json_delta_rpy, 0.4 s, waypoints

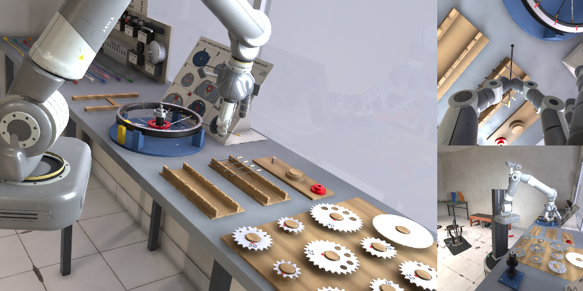R 502 285 129, -4 17 -98, 38 91 15, 0, tips 0 -12 176, 30 107 170, 0 10 178, -30 109 169. Base. Camera 231 -864 552, 21 90 -38, 98 -16 15

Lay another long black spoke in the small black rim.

{"arm": {"position": {"x": -77.1, "y": 71.0, "z": 8.7}, "rotation": {"roll": 2.3, "pitch": 3.9, "yaw": -31.7}, "thumb": {"thumb_x": 0.0, "thumb_y": 3.8, "thumb_z": -1.6}, "index": {"index_x": 0.0, "index_y": -0.8, "index_z": 0.7}, "middle": {"middle_x": 0.0, "middle_y": -6.5, "middle_z": -2.9}, "ring": {"ring_x": 0.0, "ring_y": -3.7, "ring_z": 1.6}}}
